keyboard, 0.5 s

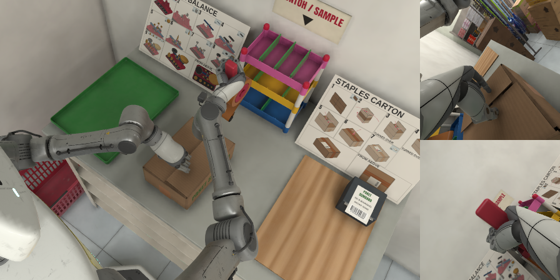R 101 840 788, -23 -9 97, 97 -13 21, 0, tips 23 65 112, 22 41 77, 6 36 75, -10 33 72. L -32 1082 539, 26 94 20, -79 9 61, 24, tips 14 -24 133, 16 -82 135, 7 -47 79, -11 -44 70. Base. Camera 2024, 6 86 51, 100 -6 0

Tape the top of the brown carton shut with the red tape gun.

R> a2 f58 s2 k1 j1 thumb 0 -1 1 middle 0 1 1 ring 0 0 1 L> z5
